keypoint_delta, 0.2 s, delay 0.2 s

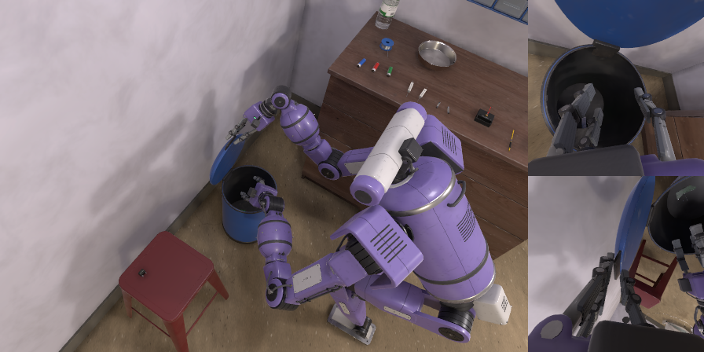R -12 1220 948, -63 76 -17, 66 41 -63, 19. L 70 1462 866, -27 67 69, 35 -60 72, 70. Camera 1853, 7 84 53, 100 -8 0

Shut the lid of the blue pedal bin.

R576525448478482526507513511 L508439450490500499495500497
